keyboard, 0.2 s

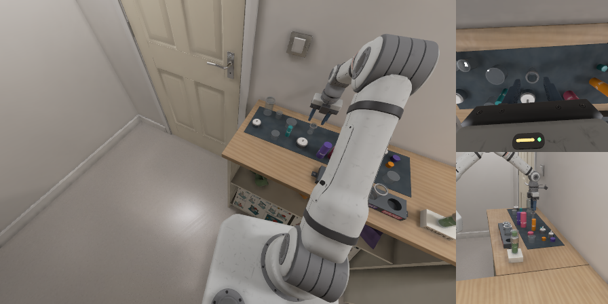R 411 616 599, 0 100 0, 90 0 -43, 48. Base. Camera 1569, 0 83 56, 100 0 0

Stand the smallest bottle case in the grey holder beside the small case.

> f10 s1
